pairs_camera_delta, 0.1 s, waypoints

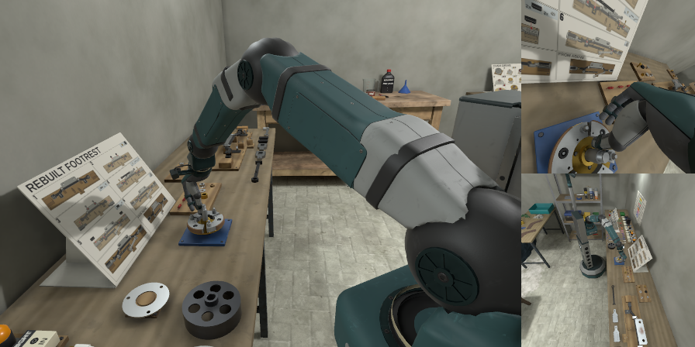R -200 103 910, 9 96 28, -52 -20 83, 29, tips 12 10 124, 21 54 125, 5 54 124. Base. Camera 508, -4 -92 -39

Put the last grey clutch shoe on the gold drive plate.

position x=-2 y=-32 z=-14 rotation rx=+0.1 ry=-0.5 rz=-0.2 grip=+2 thumb thumb_x=+5 thumb_y=-3 thumb_z=+0 index index_x=+0 index_y=+0 index_z=+0 middle middle_x=+0 middle_y=+0 middle_z=+0 | base forward=+0 left=+0 turn_left=+0.0
